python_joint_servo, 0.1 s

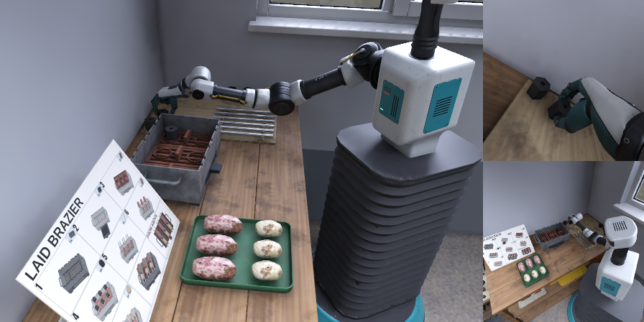R joints 50 33 53 9 -50 18, 650 -607 847, 23 -15 -96, 81 -52 28, 36, tips 15 21 124, 24 73 126, 6 73 125, -10 40 63, -21 39 57. Torso joints 256. Base. Camera 891 762 1561, -33 -76 -57, -93 37 3
arm.servo_j([0.873, 0.582, 0.933, 0.163, -0.866, 0.307])
arm.gripper.move(0.036)
arm.move_thumb(0.015, 0.021, 0.124)
arm.move_index(0.024, 0.073, 0.126)
arm.move_middle(0.006, 0.073, 0.125)
arm.move_ring(-0.010, 0.040, 0.063)
arm.move_little(-0.021, 0.039, 0.057)
torso.move(0.256)
base.move(0.000, 0.000, 0.000)

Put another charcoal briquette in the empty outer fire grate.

arm.servo_j([0.856, 0.605, 1.052, 0.236, -0.957, 0.254])
arm.gripper.move(0.021)
arm.move_thumb(0.016, 0.033, 0.122)
arm.move_index(0.023, 0.066, 0.125)
arm.move_middle(0.006, 0.068, 0.124)
arm.move_ring(-0.010, 0.040, 0.061)
arm.move_little(-0.020, 0.040, 0.055)
